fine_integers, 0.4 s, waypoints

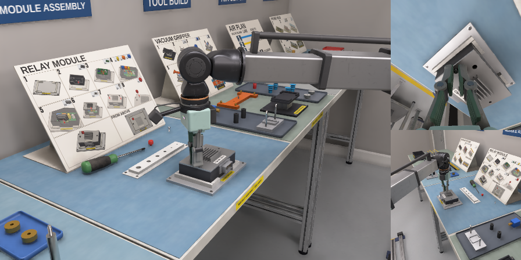R 533 -595 64, -1 1 -100, -64 -77 -1, 8. Camera 1189 -180 446, -78 -50 -37, -53 85 -1
53285,-59547,6355,-29450,10625,192,811

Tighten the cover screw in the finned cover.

53207,-59579,6370,-29811,9749,295,2226
